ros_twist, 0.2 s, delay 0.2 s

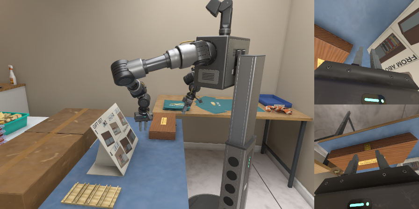R 363 -102 144, 30 21 -93, -57 82 0, 50. L 413 299 114, 19 -12 -97, 54 84 0, 21. Base. Camera -435 1177 622, 62 -74 -27, -77 -64 1

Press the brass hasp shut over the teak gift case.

finished: true
